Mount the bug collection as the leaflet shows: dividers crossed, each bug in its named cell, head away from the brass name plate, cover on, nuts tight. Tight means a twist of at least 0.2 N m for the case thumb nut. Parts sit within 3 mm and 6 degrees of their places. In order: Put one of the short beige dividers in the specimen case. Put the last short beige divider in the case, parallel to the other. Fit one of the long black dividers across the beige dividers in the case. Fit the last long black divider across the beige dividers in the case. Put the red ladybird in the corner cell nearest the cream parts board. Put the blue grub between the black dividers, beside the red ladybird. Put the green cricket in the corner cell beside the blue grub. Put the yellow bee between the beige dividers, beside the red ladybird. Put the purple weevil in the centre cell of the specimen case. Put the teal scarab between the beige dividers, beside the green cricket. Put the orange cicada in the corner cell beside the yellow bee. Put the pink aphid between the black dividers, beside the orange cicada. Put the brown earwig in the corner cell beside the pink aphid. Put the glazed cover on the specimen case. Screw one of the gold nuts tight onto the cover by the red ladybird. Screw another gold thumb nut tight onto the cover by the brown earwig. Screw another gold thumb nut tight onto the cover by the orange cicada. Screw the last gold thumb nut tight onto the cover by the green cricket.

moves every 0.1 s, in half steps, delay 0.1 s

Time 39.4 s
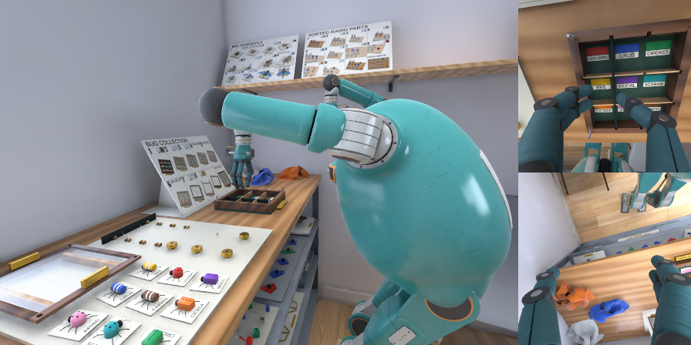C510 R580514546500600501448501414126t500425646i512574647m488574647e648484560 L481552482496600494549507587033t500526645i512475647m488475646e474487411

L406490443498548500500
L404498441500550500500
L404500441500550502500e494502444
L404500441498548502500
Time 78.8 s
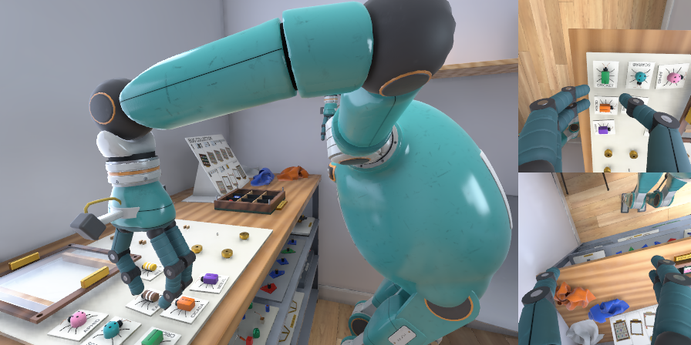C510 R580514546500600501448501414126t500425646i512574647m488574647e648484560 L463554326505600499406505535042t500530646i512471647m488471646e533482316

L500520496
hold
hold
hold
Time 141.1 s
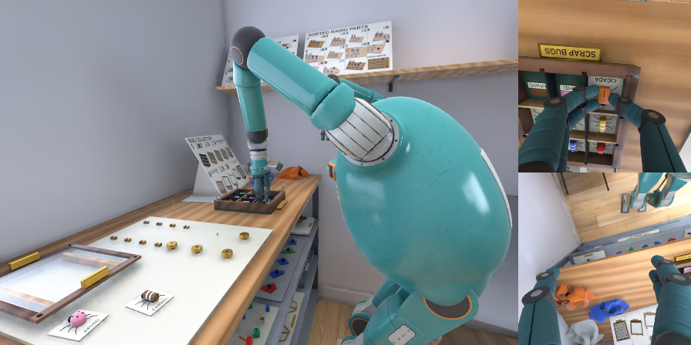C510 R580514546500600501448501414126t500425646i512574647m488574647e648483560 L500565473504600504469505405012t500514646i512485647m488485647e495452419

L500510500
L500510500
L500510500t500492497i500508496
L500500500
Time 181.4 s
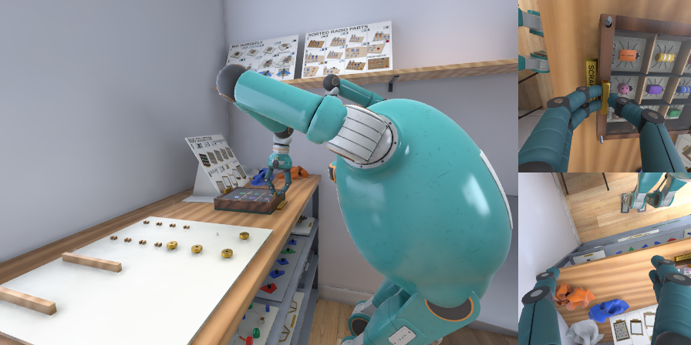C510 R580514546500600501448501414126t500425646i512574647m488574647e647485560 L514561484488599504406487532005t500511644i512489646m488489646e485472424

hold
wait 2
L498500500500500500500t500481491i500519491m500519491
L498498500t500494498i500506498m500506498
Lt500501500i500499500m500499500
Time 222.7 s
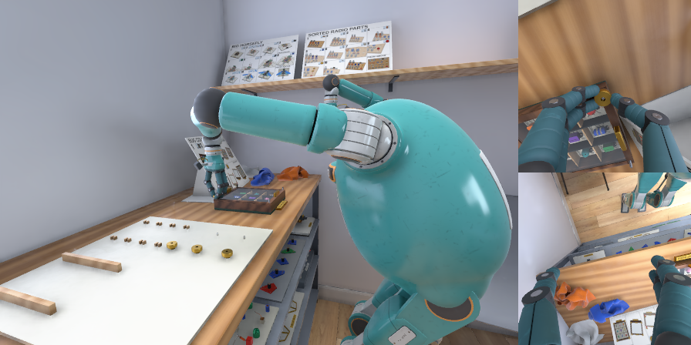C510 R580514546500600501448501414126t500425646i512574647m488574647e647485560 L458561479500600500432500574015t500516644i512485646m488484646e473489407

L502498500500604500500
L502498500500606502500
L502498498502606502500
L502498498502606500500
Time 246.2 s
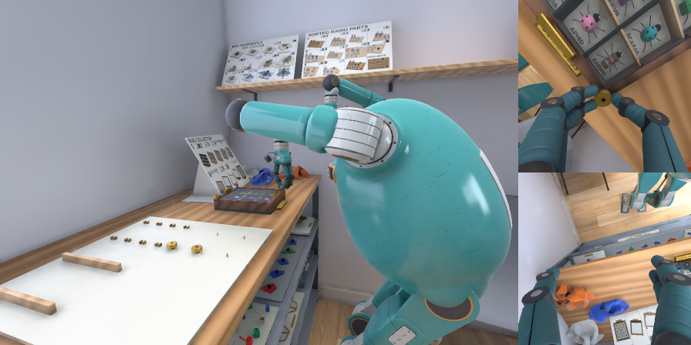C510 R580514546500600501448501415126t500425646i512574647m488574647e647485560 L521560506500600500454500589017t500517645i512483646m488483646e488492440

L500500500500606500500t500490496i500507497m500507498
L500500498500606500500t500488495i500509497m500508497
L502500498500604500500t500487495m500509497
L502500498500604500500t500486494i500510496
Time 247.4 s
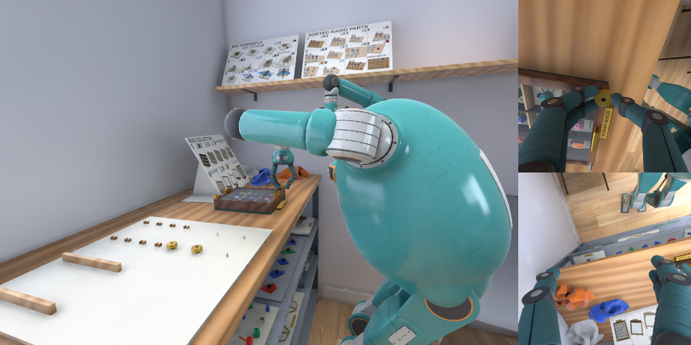C510 R580514546500600501448501414126t500425646i512574647m488574647e647485560 L522560505500600500595500468016t500517645i512484646m488484646e486498440

L498500498500606500500t500486494
L498500498500606500500
L498500498500604500500
L498500498500604500500e498500496
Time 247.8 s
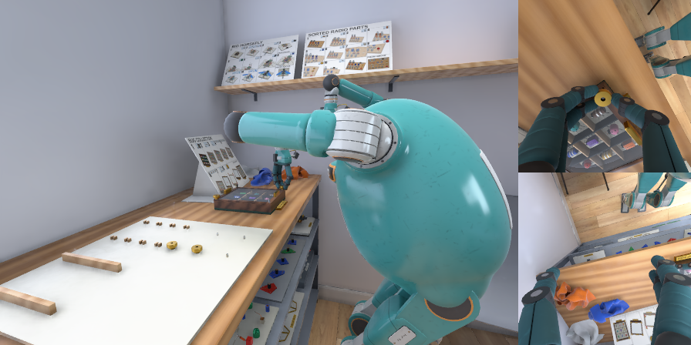C510 R580514546500600501448501414126t500425646i512574647m488574647e647485560 L522560505500600500544500410016t500517645i512483646m488484646e486500440

L498500500500606500500
L498500500500600500500
L498500500500562500500
Lt500489496i500509497m500508497
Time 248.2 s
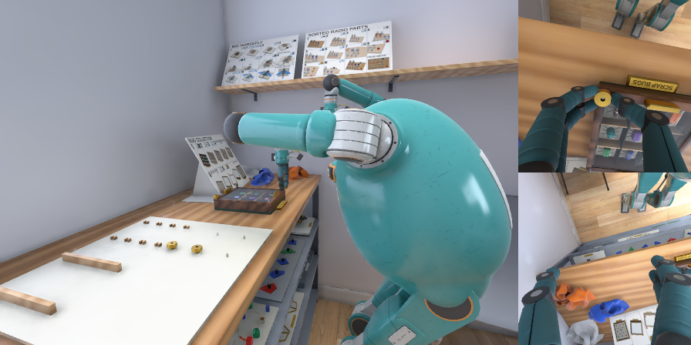C510 R580514546500600501448501414126t500425646i512574647m488574647e647485560 L521560505500600500472500404016t500516645i512483646m488483646e486501439

Lt500491497i500508497m500507498
L500500500500500500500
Lt500493498i500506498m500505498
L500500500500498500500t500497499i500502499m500502499
L500500500500494500500t500501500i500499500m500499500
L500500500500486500500t500502500i500498500m500498500
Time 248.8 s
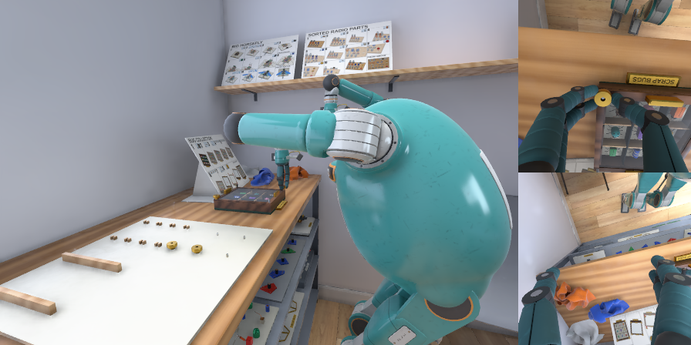C510 R580514546500600501448501414126t500425646i512574647m488574647e647485560 L521560505500600500469500405018t500517645i512483646m488483646e486501439

L500498500500472500500t500503500i500497500m500497500
L500498500500440500500t500503500i500496500m500496500
L502500500500412500500m500497500
L502500500500398500500t500502500m500499500
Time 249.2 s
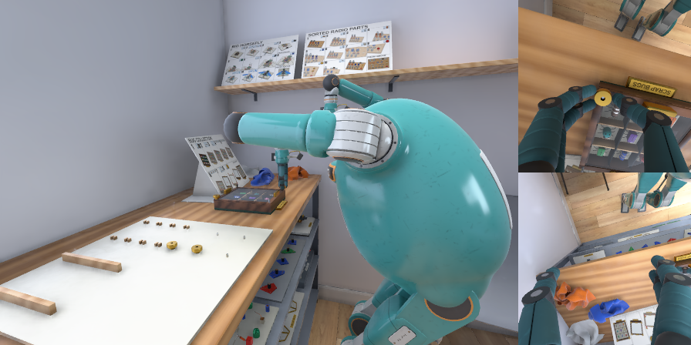C510 R580514546500600501448501414126t500425646i512574647m488574647e647485560 L521560505500600500494500400024t500520645i512480647m488479646e486500439

L502500500500394500500t500502500
L500500500500394500500
L500500502500396500500m500499500e502488502
L500500502500396498500t500501500
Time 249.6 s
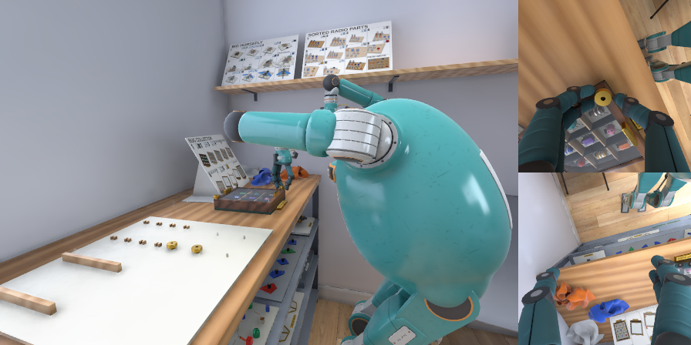C510 R580514546500600501448501414126t500425646i512574647m488574647e647485560 L522560505500600500566500425028t500523646i512478647m488478646e486499439

L502500502500394498500
L500500502500394500500
L500500502500394500500
L500500502500394500500
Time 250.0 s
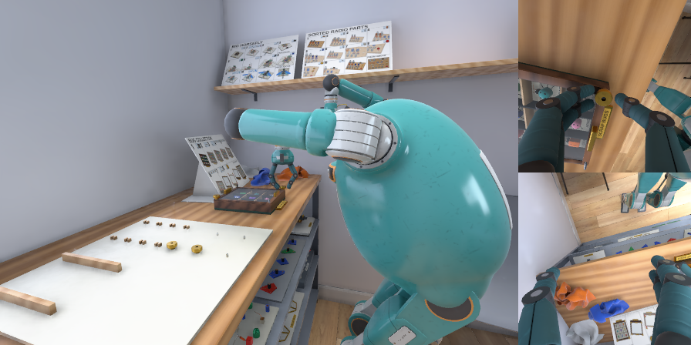C510 R580514546500600501448501415126t500425646i512574647m488574647e647485560 L522560505500600500600500494029t500524646i512478647m488477646e486498440

L500500502500396500500
L500500500500396500500
L498500500500394498500
L498500502500394498500e504484502
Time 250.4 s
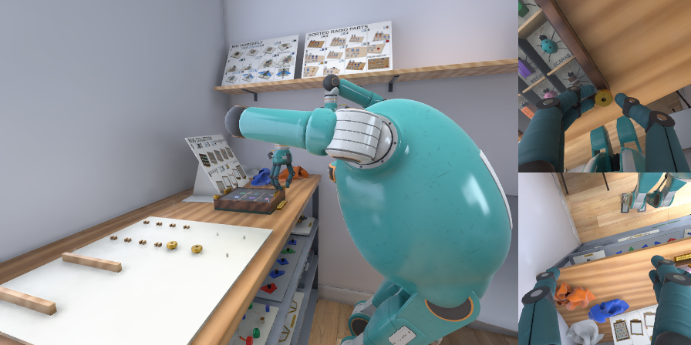C510 R580514546500600501448501414126t500425646i512574647m488574647e647485560 L522560506499600500574500567029t500524646i512478647m488477646e487496440

L498500502500394500500
L500498500500396500500
L498500498498396500500
L498500500498394500500
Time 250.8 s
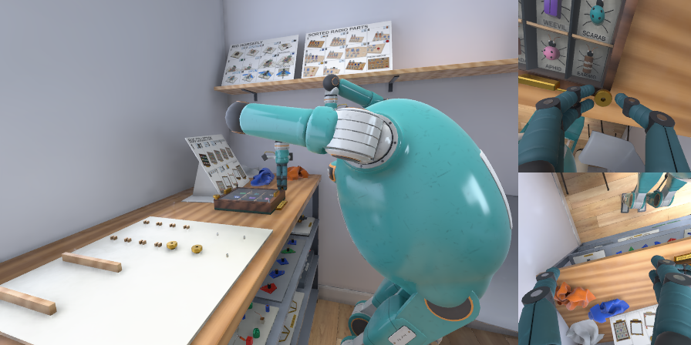C510 R580514546500600501448501414126t500425646i512574647m488574647e647485560 L522560506500600500504500600029t500524646i512478647m488477646e487493440

L498500500500394500500
L498500498500396500500
L500500498500396498500
L500500498500394498500
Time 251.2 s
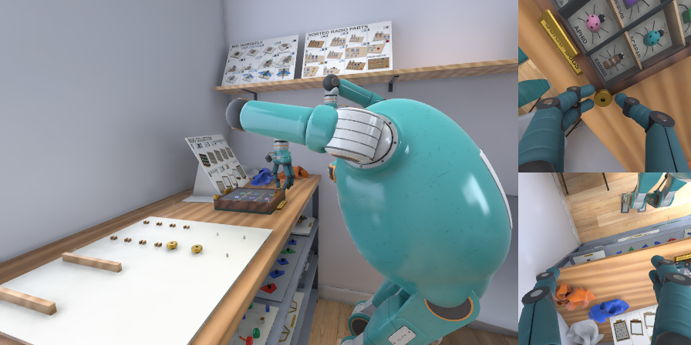C510 R580514546500600501448501414126t500425646i512574647m488574647e647485560 L521560506500600500439500580029t500524646i512478647m488477646e488491440

L500500498500394500500
L500500500500394500500
L500500498500396500500
L500500498500396500500e506478499
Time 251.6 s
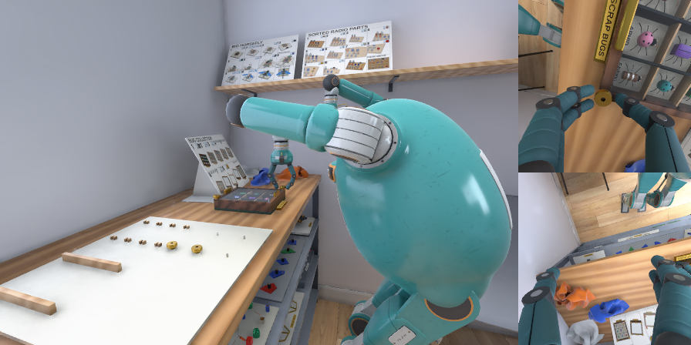C510 R580514546500600501448501414126t500425646i512574647m488574647e647485560 L521560505500600500400500503029t500524646i512478647m488477646e488488439

L500500498500402500500
L500500500500438498500
L500500500500478498500
hold
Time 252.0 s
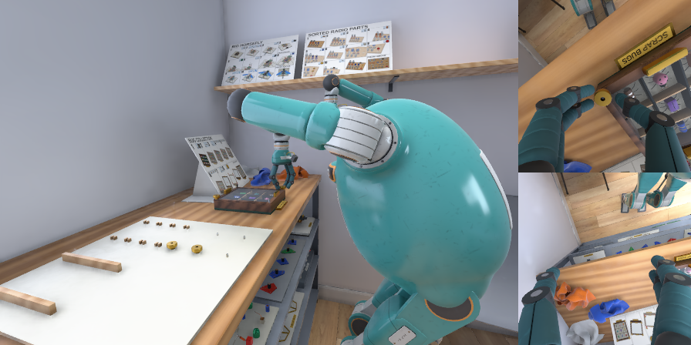C510 R580514546500600501448501415126t500425646i512574647m488574647e647485560 L521560505500600500419500441029t500524646i512478647m488477646e489485439

hold
L500498500500502502500t500495500i500505500m500505500
L500498500498504502500
L502500500498504500500t500495500i500505500
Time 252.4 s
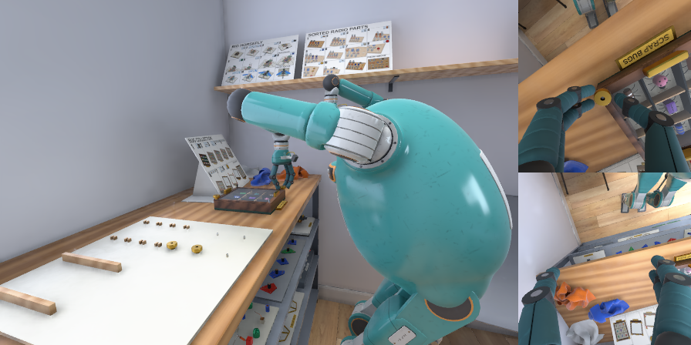C510 R580514546500600501448501415126t500425646i512574647m488574647e647485560 L521560505500600500419500441025t500521646i512480647m488479646e489485439

L500500500500506500500t500495500i500502500m500505500
L500500500500516500500t500495500i500499500m500505500
L500500500500528500500t500499500i500502500m500501500
L500502500500558500500t500494497i500507498m500504498
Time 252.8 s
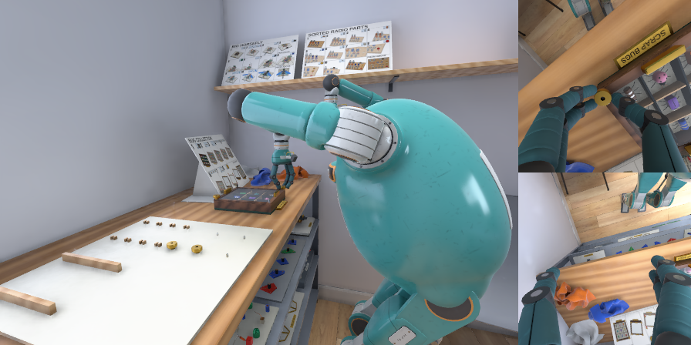C510 R580514546500600501448501414126t500425646i512574647m488574647e647485560 L521560505500600500414500448019t500518646i512481647m488482647e489485440

L500502500500590500500t500489495i500512496m500508497
L500500502500604500500i500510497
L500500502500604500500m500508497
L500500502502604500500t500489496
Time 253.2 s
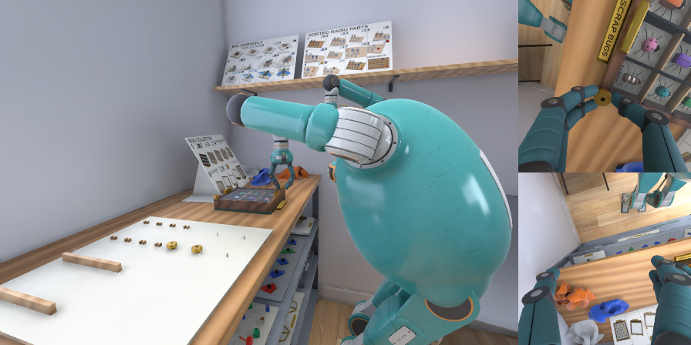C510 R580514546500600501448501414126t500425646i512574647m488574647e647485560 L521560505500600500401500511017t500517645i512483647m488483646e488488440

L500500500502606502500i500509497m500509497
L500500500500606502500t500487495i500511496m500510497
L502500500500604500500t500486494e500506502
L502500500500604500500t500485494i500511496m500511496
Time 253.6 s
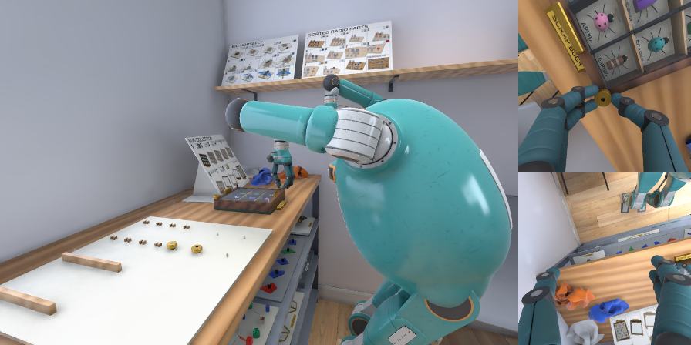C510 R580514546500600501448501415126t500425646i512574647m488574647e647485560 L521560506500600500438500579016t500517645i512484646m488483646e487492440

L502500500500606500500
L502500500500606500500
L502500498502604500500
L502500498502604500500
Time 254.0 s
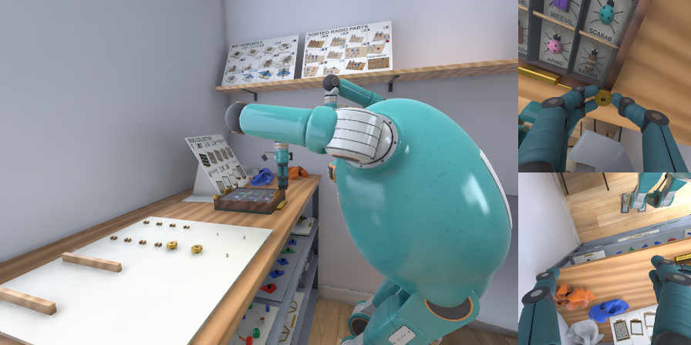C510 R580514546500600501448501414126t500425646i512574647m488574647e647485560 L522560506500600500512500599016t500517645i512484646m488484646e487494440

L502500498500606502500
L500500498500606502500
L500500498500606500500
L500500496500604500500
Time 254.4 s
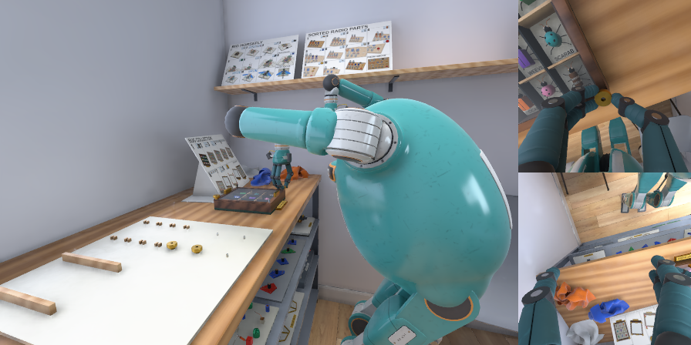C510 R580514546500600501448501415126t500425646i512574647m488574647e647485560 L522560506500600500579500561016t500517645i512484646m488484646e487496440

L500500496500604500500e498502498
L500500496500606500500
L498500496500606500500
L498500496500606500500
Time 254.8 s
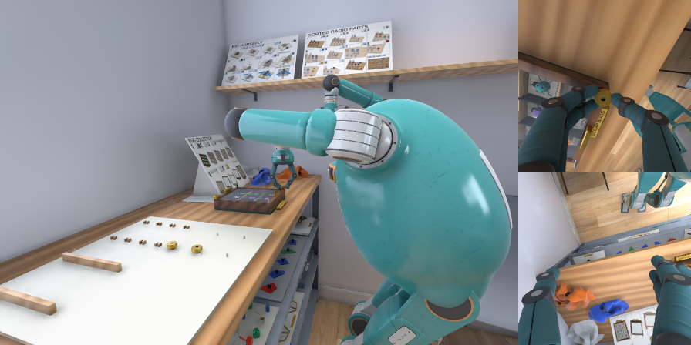C510 R580514546500600501448501415126t500425646i512574647m488574647e647485560 L522560505500600500600500496016t500517645i512484646m488484646e486498440

L498500496500604502500
L498500498500604500500
L498500498500604500500
L496500498500606500500
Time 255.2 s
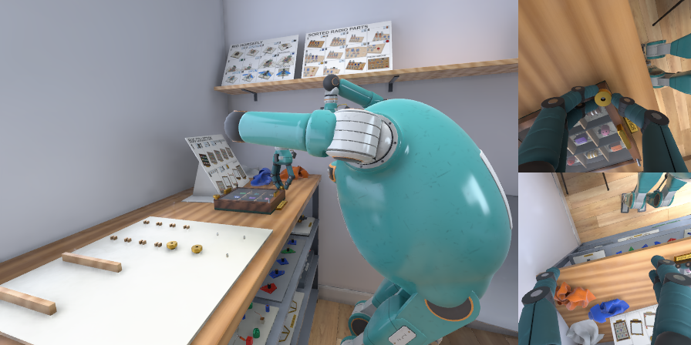C510 R580514546500600501448501415126t500425646i512574647m488574647e647485560 L522560505500600499560499420016t500517645i512484646m488484646e486500440

L496500498500606500500e498500496
L496500498500604500500
L496500498502598500500
L498500500500562500500
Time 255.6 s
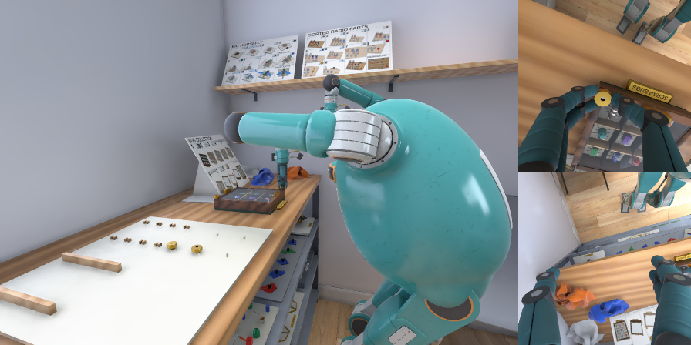C510 R580514546500600501448501415126t500425646i512574647m488574647e647485560 L522560505500600499486500401016t500516645i512483646m488484646e486500440

L498500500500522502500
hold
hold
L498500500500498500500t500493497i500506498m500506498
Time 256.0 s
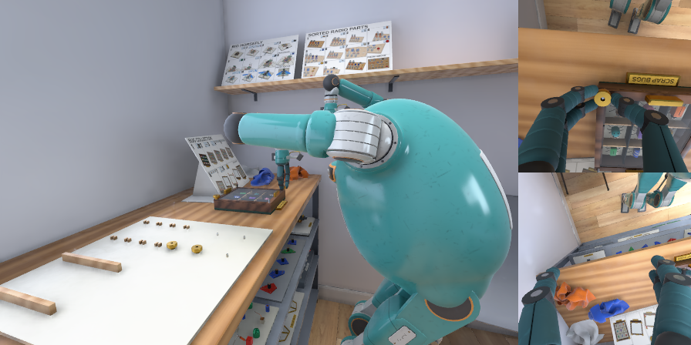C510 R580514546500600501448501414126t500425646i512574647m488574647e647485560 L521560505500600500468500405016t500516645i512483646m488483646e486501439

L498498500500494500500t500499500i500501500m500501500
L498498500500484500500t500502500i500499500m500499500
L500496500500472500500t500503500i500498500m500497500
L500496500500440500500t500503500i500496500m500497500
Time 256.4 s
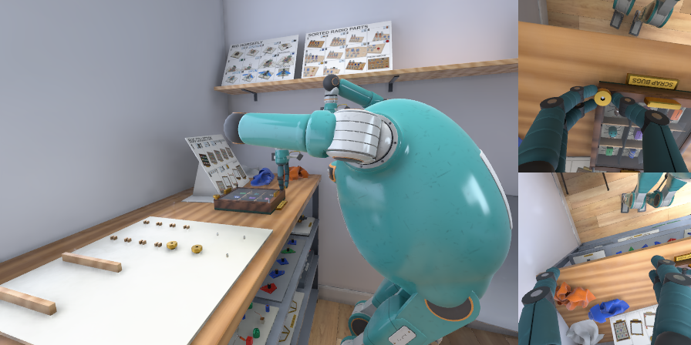C510 R580514546500600501448501414126t500425646i512574647m488574647e647485560 L521560505500600500474500404019t500518646i512482647m488482647e486501439

L502498500500410498500t500503500m500496500
L502500500500398498500i500497500m500498500
L502500500500396500500t500503500i500499500
L502500502500394500500
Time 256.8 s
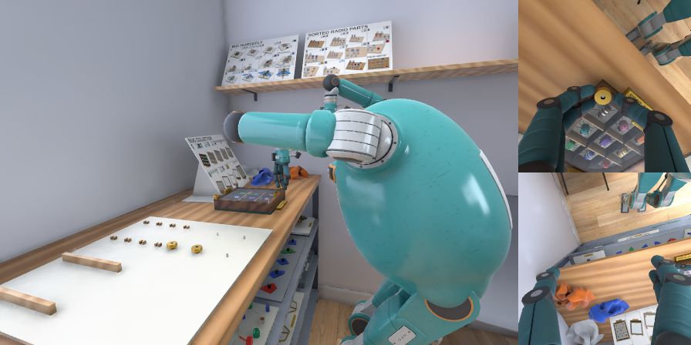C510 R580514546500600501448501414126t500425646i512574647m488574647e647485560 L521560505500600500541500409027t500522646i512478647m488478647e486500439

L502502502500394500500e502488500
L502502502500394500500m500499500
L500500502500396498500
L500500502500396498500
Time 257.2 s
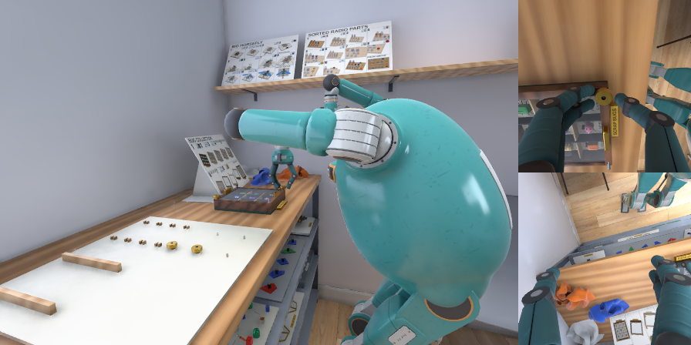C510 R580514546500600501448501415126t500425646i512574647m488574647e647485560 L522560505500600500594500465029t500523646i512478647m488478647e486498440

L500498500500394500500
L500500500500394500500
L500500502500394500500
L498500502500394498500
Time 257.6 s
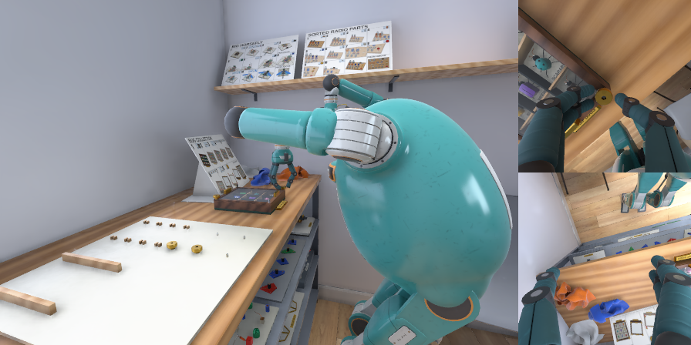C510 R580514546500600501448501414126t500425646i512574647m488574647e647485560 L522560505500600500591500542029t500523646i512478647m488477647e486497440

L498500502500396498500e502486500
L498500500498396500500
L498500500498394500500
L500500500500394500500
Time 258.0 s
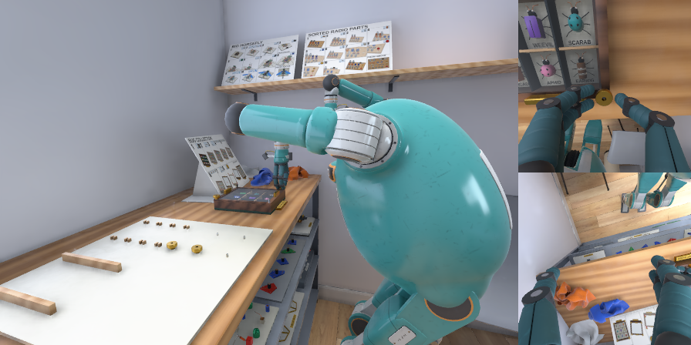C510 R580514546500600501448501414126t500425646i512574647m488574647e647485560 L521560506500600500533500594029t500523646i512478647m488477647e487494440

L498500500500394500500
L498500500500394500500
L498500500500394500500
L500500498500396500500
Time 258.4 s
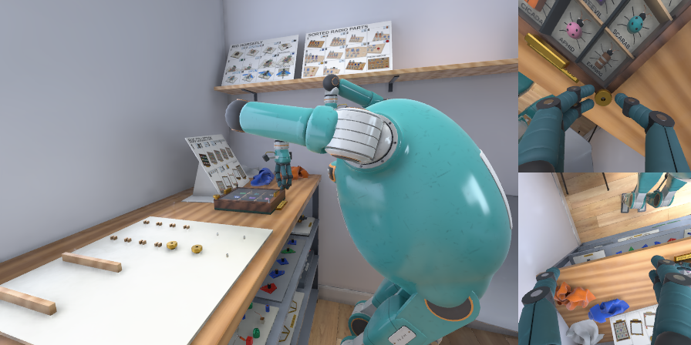C510 R580514546500600501448501415126t500425646i512574647m488574647e647485560 L521560506500600500456500590029t500523646i512478647m488477647e487492440

L500500498500396498500
L500500498500394498500e504482500
L498500498500394500500
L500498498500396500500
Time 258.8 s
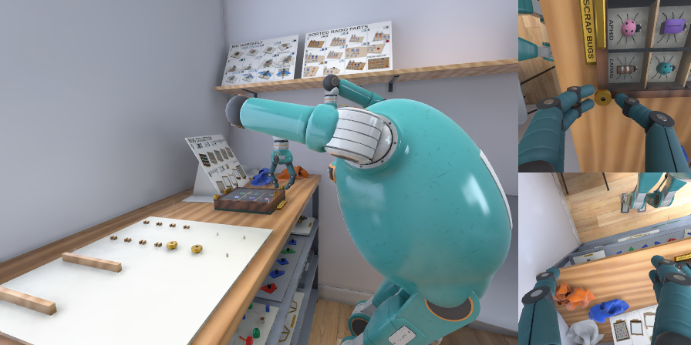C510 R580514546500600501448501414126t500425646i512574647m488574647e647485560 L521560505500600500405500531029t500523646i512478647m488477647e488489439

L500498500500394500500
L500500500500394498500
L500500498500402498500
L500500498500438500500
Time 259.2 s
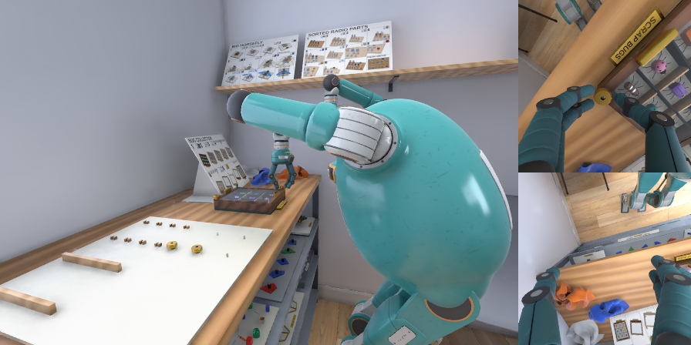C510 R580514546500600501448501415126t500425646i512574647m488574647e647485560 L521560505500600500411500455029t500523646i512478647m488477647e489486439

hold
hold
hold
L500502500500502498500t500495500i500506500m500505500
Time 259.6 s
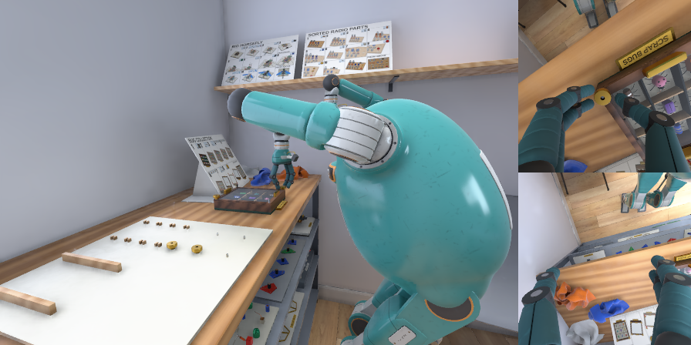C510 R580514546500600501448501414126t500425646i512574647m488574647e647485560 L521560505499600500420500440029t500523646i512478647m488477647e489484439

L500504500500504498500
L500504502500504500500t500495500i500506500m500505500
L500502500498506500500t500495500i500501500m500505500
L500502500498514500500t500499500m500505500
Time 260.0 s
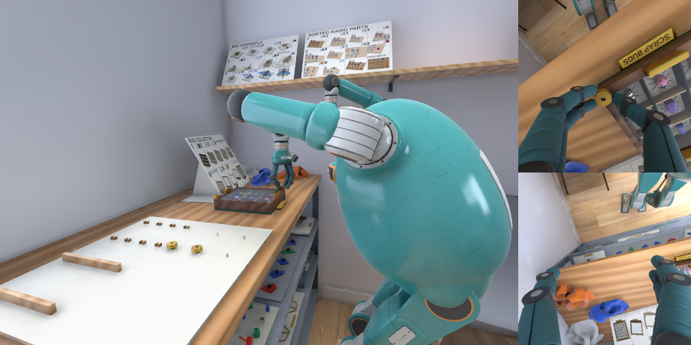C510 R580514546500600501448501414126t500425646i512574647m488574647e647485560 L521560505500600500419500442020t500519646i512482647m488482647e489485439

L500502500500528500500t500497499i500504499m500502499
L500502500500560500500t500492497i500509497m500506498
L500500500500590500500t500487495i500512496m500508497
L500500502500604500500t500487495i500512496m500510497
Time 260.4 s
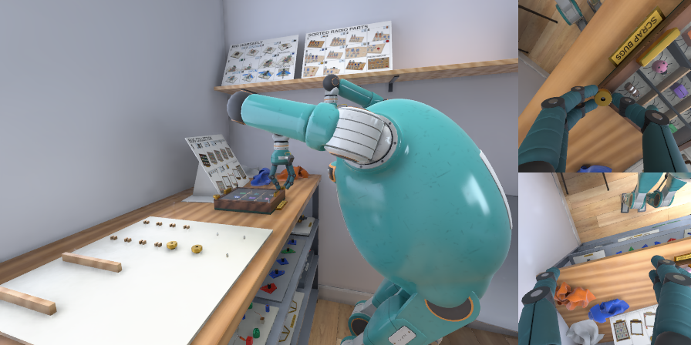C510 R580514546500600501448501414126t500425646i512574647m488574647e647485560 L521560505500600499404500472018t500518646i512483647m488483647e489486440

L500500500500606500500t500486494i500512496m500510496
L500500500502604500500t500485494i500513495m500511496e498508500
L500500500502604502500m500510496
L500500500500606502500
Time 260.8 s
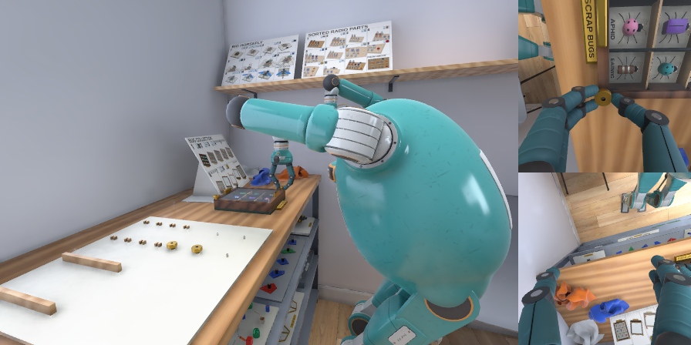C510 R580514546500600501448501415126t500425646i512574647m488574647e647485560 L521560506500600500408501539016t500517645i512484647m488484646e488490440

L500500500500606500500
L500500500500606500500
L500500500500606502500
L500500498502606502500
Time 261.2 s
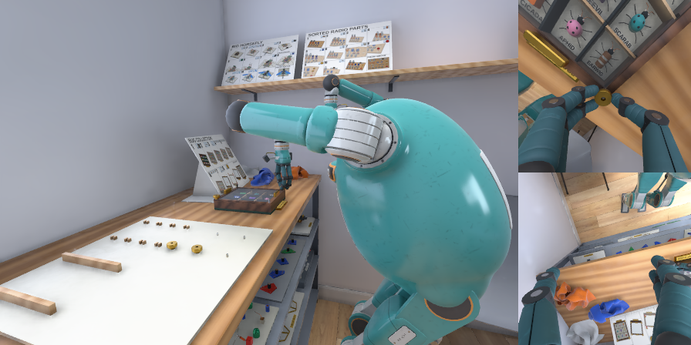C510 R580514546500600501448501414126t500425646i512574647m488574647e647485560 L522561506500600500473500596016t500517645i512484647m488484646e488493440

L500500498502604500500
L500500498500604500500
L500500498500606500500
L500500498500606500500e498504498
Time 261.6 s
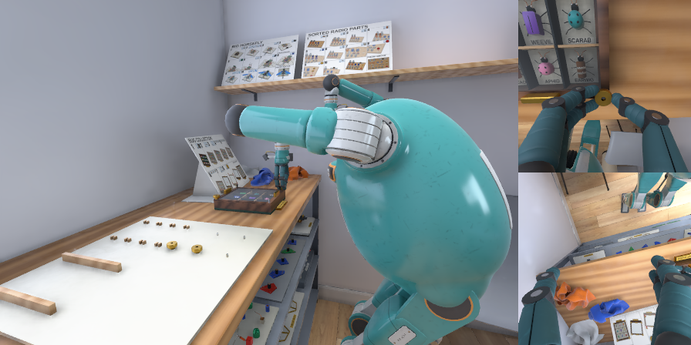C510 R580514546500600501448501415126t500425646i512574647m488574647e647485560 L522561506500600500550500587016t500517645i512484647m488484646e487495440

L500500498500606502500
L500500498500606502500
L500500498500606500500
L498500498500604500500
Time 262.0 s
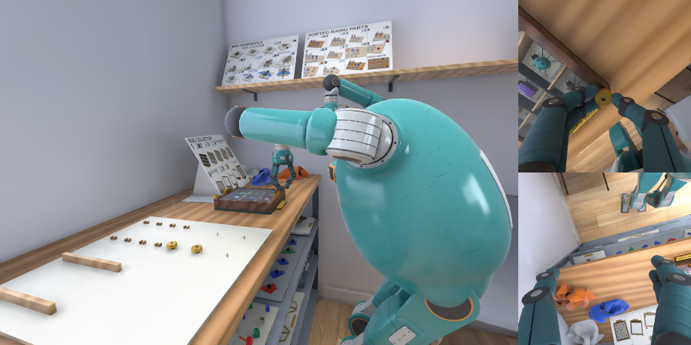C510 R580514546500600501448501415126t500425646i512574647m488574647e647485560 L522561505499600500594501535016t500517645i512484647m488485646e487497440

L498500498502604500500
L498500498500606500500
L498500498500606500500
L498500498500606500500
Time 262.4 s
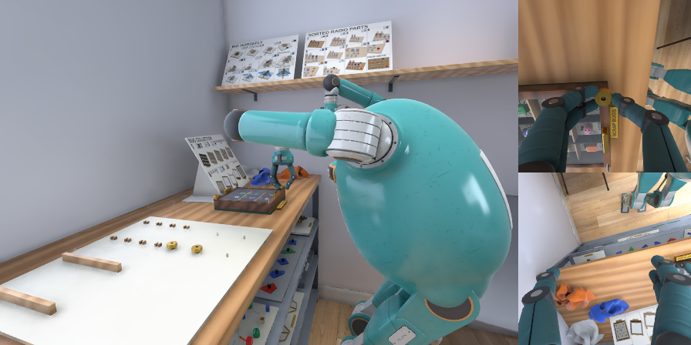C510 R580514546500600501448501415126t500425646i512574647m488574647e647485560 L522561505500600500586500449016t500517645i512484647m488485646e486499439

L498500498500606500500e500500500
L498500500500604500500
L498500500500604500500
L498500500500606500500
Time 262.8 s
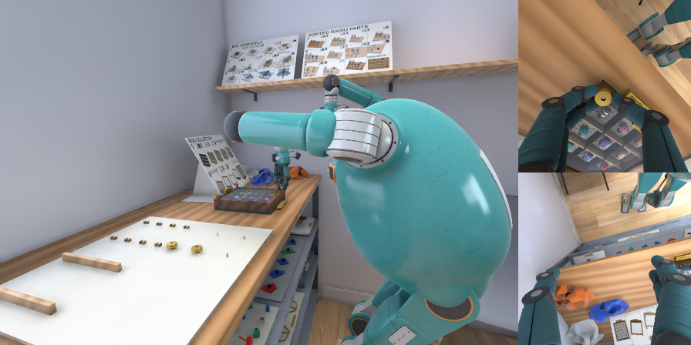C510 R580514546500600501448501415126t500425646i512574647m488574647e647485560 L521561505501600500524500403016t500517645i512484647m488485646e486500439

L498500500500600500500
L500500500500562500500
Lt500488495i500510497m500507498
L500500498500504500500t500490496i500509497m500506498
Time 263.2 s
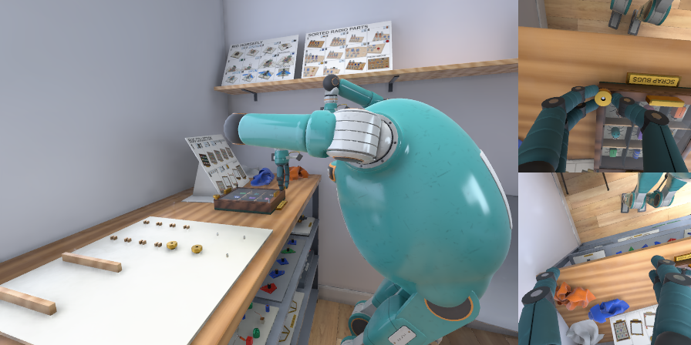C510 R580514546500600501448501414126t500425646i512574647m488574647e647485560 L521561505500600499468500405016t500517645i512484647m488484646e486501439

hold
hold
L500500500500498500500t500492497i500508498m500506498
L500500500500494500500t500497499i500503499m500502499
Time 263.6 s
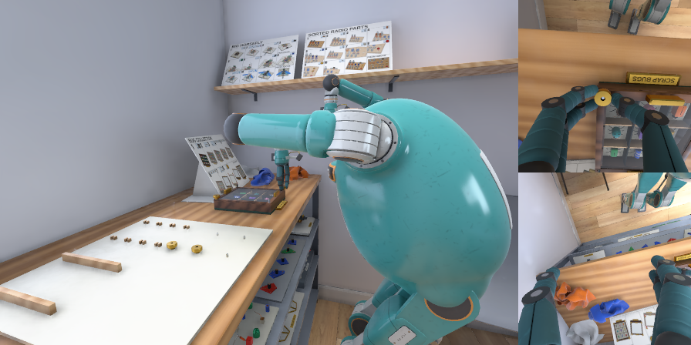C510 R580514546500600501448501414126t500425646i512574647m488574647e647485560 L521561505501600500467500406017t500517645i512483647m488484646e486501439

L500498500500484500500t500501500i500499500m500499500
L500496500500472500500t500502500i500498500m500498500
L502496500500440500500t500503500i500497500m500497500
L502498500500410500500t500504500i500496500m500496500
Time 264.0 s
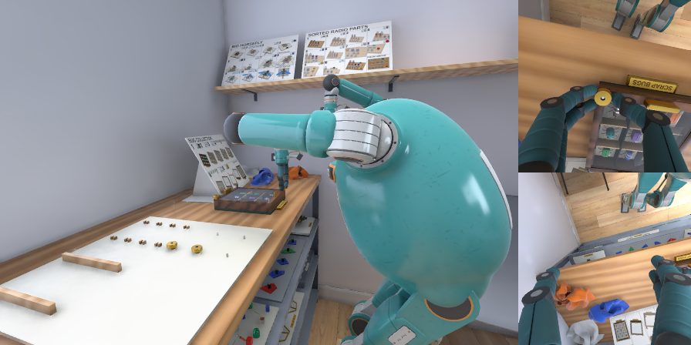C510 R580514546500600501448501414126t500425646i512574647m488574647e647485560 L521560505501600500484500401021t500519646i512481647m488481647e486501439

L502500500500398500500t500504500i500496500
L500500500500396500500e502488502
L500500500500394500500i500499499
L502500502500394500500
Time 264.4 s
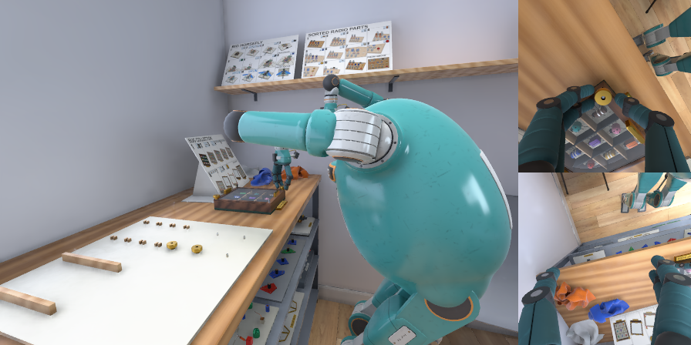C510 R580514546500600501448501414126t500425646i512574647m488574647e647485560 L522560505500600500557500418029t500523646i512477647m488478647e486499439

L502500502500394498500
L500500502500394498500
L500500502500394500500
L500500502500394500500
